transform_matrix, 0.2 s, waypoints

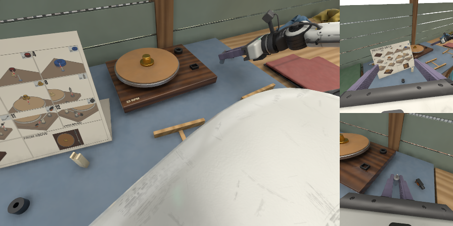R 398 -654 69, 82 -2 -57, -2 -100 0, 19. L 328 280 348, 65 -67 -35, -71 -70 3, 128. Base. Head -45 50. Camera 124 -54 421, 46 -45 -77, -71 -71 0
right matrix: 0.574 -0.018 0.818 0.398 -0.008 -1.000 -0.016 -0.654 0.819 0.003 -0.574 0.069; gripper: 0.019
left matrix: 0.265 -0.711 0.651 0.328 -0.227 -0.702 -0.674 0.280 0.937 0.031 -0.348 0.348; gripper: 0.128
base: 0.000 0.000 0.000
head: -0.784 0.873

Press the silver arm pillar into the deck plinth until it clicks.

right matrix: 0.574 0.054 0.817 0.433 0.033 -0.999 0.043 -0.638 0.818 0.002 -0.575 0.093; gripper: 0.000
left matrix: 0.265 -0.711 0.651 0.328 -0.227 -0.702 -0.675 0.280 0.937 0.031 -0.348 0.348
